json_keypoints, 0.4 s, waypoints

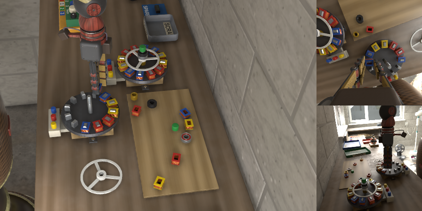R 465 26 99, 0 -1 -100, -38 -92 0, 27. Camera 356 -916 984, 21 66 -72, 96 -26 4
{"arm": {"points": [464.6, 26.7, 219.3, 474.2, 48.0, 99.3, 456.0, 4.2, 99.4]}}

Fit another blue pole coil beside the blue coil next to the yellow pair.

{"arm": {"points": [455.5, 36.7, 215.3, 462.8, 56.5, 95.4, 448.4, 17.5, 95.3]}}
